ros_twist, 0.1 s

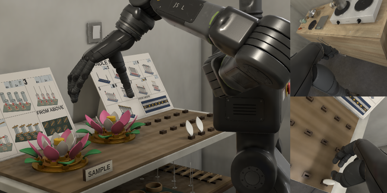R 192 -627 129, -25 12 -96, 88 -39 -28, 14, tips 15 32 124, 24 61 125, 6 62 125, -10 40 66, -21 39 60. L 242 423 317, 0 0 -100, -87 -50 0, 96, tips 15 12 123, 21 -106 124, 4 -106 125, -13 -107 122, -28 -104 102. Base. Camera -193 1332 504, 34 -92 -19, -94 -34 -3

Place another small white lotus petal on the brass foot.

right_twist: {linear: {x: -0.075, y: -0.054, z: -0.066}, angular: {x: 0.02, y: 0.02, z: 0.22}}
right_gripper: {position: 0.014}
right_thumb: {thumb_x: 0.000, thumb_y: 0.000, thumb_z: 0.000}
right_index: {index_x: 0.000, index_y: 0.000, index_z: 0.000}
right_middle: {middle_x: 0.000, middle_y: 0.000, middle_z: 0.000}
right_ring: {ring_x: 0.000, ring_y: 0.000, ring_z: 0.000}
right_little: {little_x: 0.000, little_y: 0.000, little_z: 0.000}
left_twist: {linear: {x: 0.000, y: 0.000, z: 0.000}, angular: {x: 0.00, y: 0.00, z: 0.00}}
left_gripper: {position: 0.096}
left_thumb: {thumb_x: 0.000, thumb_y: 0.000, thumb_z: 0.000}
left_index: {index_x: 0.000, index_y: 0.000, index_z: 0.000}
left_middle: {middle_x: 0.000, middle_y: 0.000, middle_z: 0.000}
left_ring: {ring_x: 0.000, ring_y: 0.000, ring_z: 0.000}
left_little: {little_x: 0.000, little_y: 0.000, little_z: 0.000}
cmd_vel: {linear: {x: 0.000, y: 0.000}, angular: {z: 0.00}}
